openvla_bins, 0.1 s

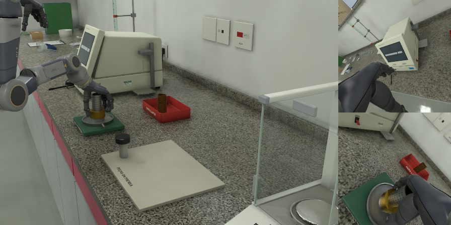R -285 -8 1428, 0 94 34, 69 -25 68, 64, tips 15 7 125, 21 86 126, 4 86 126, -12 86 122, -28 89 109. L -560 -360 1516, 1 94 34, -48 31 -82, 96, tips 15 12 123, 21 -106 124, 4 -106 125, -13 -107 122, -28 -104 102. Base. Camera 550, -1 -94 -35

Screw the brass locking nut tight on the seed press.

128 128 128 127 101 118 169 128 128 128 128 128 128 128 128 128 128 128 128 128 128 128 128 128 128 128 128 128 255 128 128 128 128 128 128 128 128 128 128 128 128 128 128 128 128 128 128
